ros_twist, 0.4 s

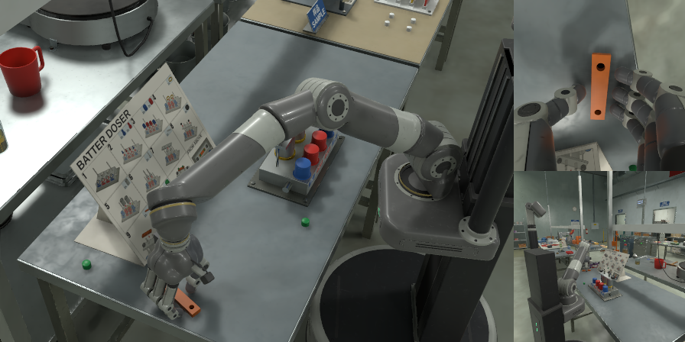R 610 432 843, 0 0 -100, 61 79 0, 37, tips 0 -32 176, 30 29 178, 0 29 178, -30 28 178. Base. Camera 371 1246 2017, 7 -72 -69, -99 -13 3

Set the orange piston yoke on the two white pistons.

twist: {linear: {x: 0.000, y: 0.000, z: 0.000}, angular: {x: 0.00, y: 0.00, z: 0.00}}
gripper: {position: 0.024}
thumb: {thumb_x: 0.000, thumb_y: 0.010, thumb_z: 0.000}
index: {index_x: 0.000, index_y: -0.014, index_z: 0.000}
middle: {middle_x: 0.000, middle_y: -0.016, middle_z: 0.000}
ring: {ring_x: 0.000, ring_y: -0.016, ring_z: 0.000}
cmd_vel: {linear: {x: 0.000, y: 0.000}, angular: {z: 0.000}}
